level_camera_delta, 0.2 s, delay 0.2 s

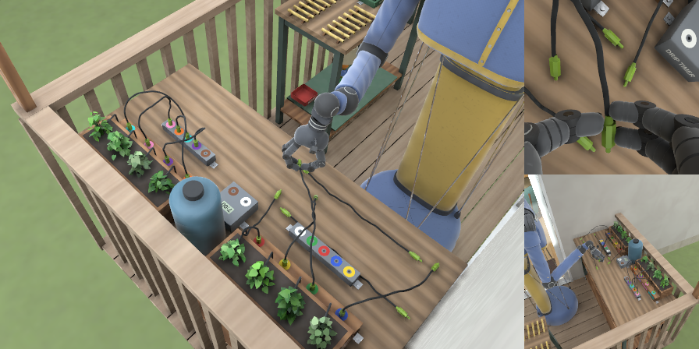R 119 1282 944, -29 93 -20, -95 -26 17, 6, tips 0 -19 157, 15 6 160, -15 13 159. Base. Camera 2195, 0 81 58, 100 0 0

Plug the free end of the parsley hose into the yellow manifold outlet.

R559462440453511521494t500523486i500481488m500481489 B500500500
